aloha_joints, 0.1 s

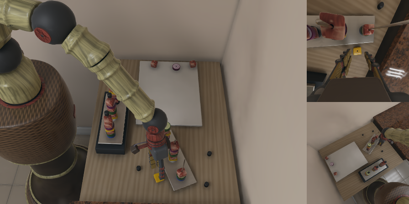R joints 29 11 69 62 -17 31 -29, 533 -327 66, 5 -19 -98, 23 -95 20, 47. Torso joints 355. Base. Camera 439 -770 1138, 9 58 -81, 99 -13 1
[0.511, 0.195, 1.205, 1.086, -0.290, 0.534, -0.503, 0.36, 0.355, 0.000, 0.000, 0.000]

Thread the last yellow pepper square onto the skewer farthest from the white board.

[0.583, 0.306, 1.095, 1.044, -0.039, 0.655, -0.787, 0.36, 0.355, 0.000, 0.000, 0.000]
